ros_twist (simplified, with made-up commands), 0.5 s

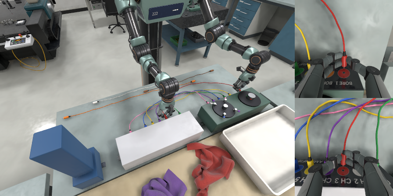R 570 -202 910, 1 0 -100, -8 100 0, 6, tips 0 -13 145, 12 10 146, -12 10 146. L 576 353 908, 0 0 -100, 4 100 0, 7, tips 0 13 145, 12 -11 146, -12 -11 146. Base. Camera 932 -445 1571, -61 23 -76, 38 92 -3

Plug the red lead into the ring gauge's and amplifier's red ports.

right_twist: {linear: {x: 0.027, y: 0.000, z: -0.001}, angular: {x: 0.02, y: 0.01, z: 0.02}}
right_gripper: {position: 0.000}
right_thumb: {thumb_x: 0.000, thumb_y: 0.000, thumb_z: 0.000}
right_index: {index_x: 0.000, index_y: 0.000, index_z: 0.000}
right_middle: {middle_x: 0.000, middle_y: 0.000, middle_z: 0.000}
left_twist: {linear: {x: 0.026, y: 0.000, z: 0.000}, angular: {x: 0.00, y: 0.00, z: 0.00}}
left_gripper: {position: 0.000}
left_thumb: {thumb_x: 0.000, thumb_y: 0.000, thumb_z: 0.000}
left_index: {index_x: 0.000, index_y: 0.000, index_z: 0.000}
left_middle: {middle_x: 0.000, middle_y: 0.000, middle_z: 0.000}
cmd_vel: {linear: {x: 0.000, y: 0.000}, angular: {z: 0.000}}
